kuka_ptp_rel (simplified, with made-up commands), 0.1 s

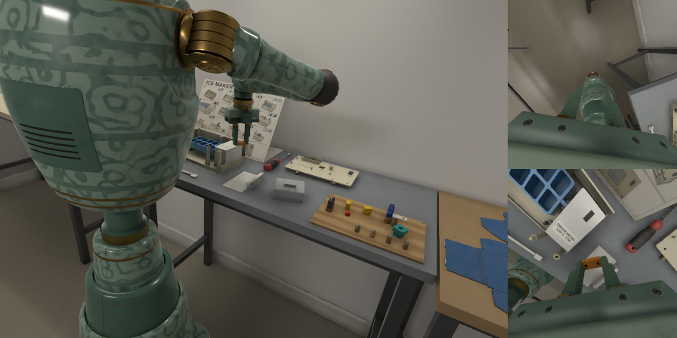R joints 67 51 -82 118 103 -105 59, 378 -211 982, -1 0 -100, 66 -75 0, 31. L joints 99 98 -113 138 104 -94 108, 254 387 1023, 0 0 -100, 61 -79 0, 38. Torso joints 428. Base. Camera -573 -494 1332, 88 21 -42, 26 -96 7

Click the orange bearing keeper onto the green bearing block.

R: PTP_REL {A1 0.96, A2 -5.27, A3 -0.53, A4 -3.95, A5 0.43, A6 -1.08, A7 -1.33}
R: GRIP(0.2)
